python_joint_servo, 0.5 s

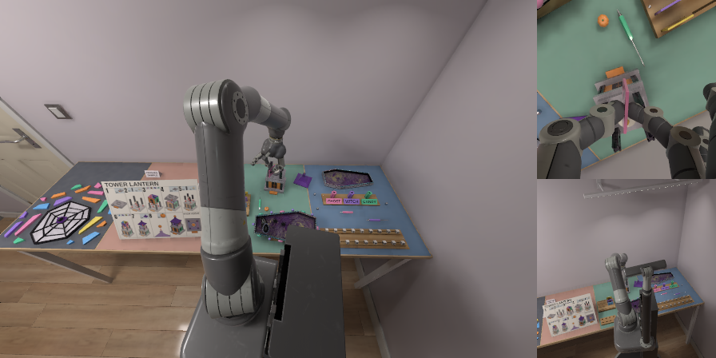R joints 70 33 -27 97 6 64 -104, 78 -572 211, 8 -2 -100, 93 -35 8, 0, tips 0 -13 175, 30 98 176, 0 9 177, -30 99 175. Torso joints 814. Base. Head -78 48. Camera -43 79 859, 14 -65 -74, -98 -21 0
arm.servo_j([1.219, 0.570, -0.475, 1.694, 0.109, 1.114, -1.818])
arm.gripper.move(0.000)
arm.move_thumb(0.000, -0.013, 0.175)
arm.move_index(0.030, 0.098, 0.176)
arm.move_middle(0.000, 0.009, 0.177)
arm.move_ring(-0.030, 0.099, 0.175)
torso.move(0.814)
base.move(0.000, 0.000, 0.000)
head.move(-1.360, 0.838)

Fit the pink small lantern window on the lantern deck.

arm.servo_j([1.409, 0.707, -0.372, 1.400, 0.004, 1.304, -2.236])
arm.gripper.move(0.001)
arm.move_thumb(0.000, -0.004, 0.171)
arm.move_middle(0.000, -0.008, 0.169)
